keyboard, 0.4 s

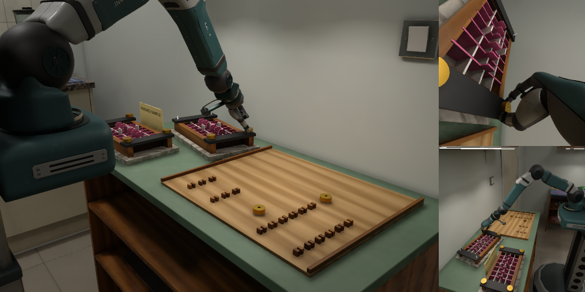R 90 354 1197, 52 85 5, 0 -6 100, 11, tips 17 28 124, 21 63 126, 6 45 63. Base. Camera 1254, 0 33 94, 100 1 0

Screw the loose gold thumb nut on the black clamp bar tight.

> d2 i1 e8 j9 x11 thumb 2 2 -2 index 1 -2 -2 B 0 0 0.1
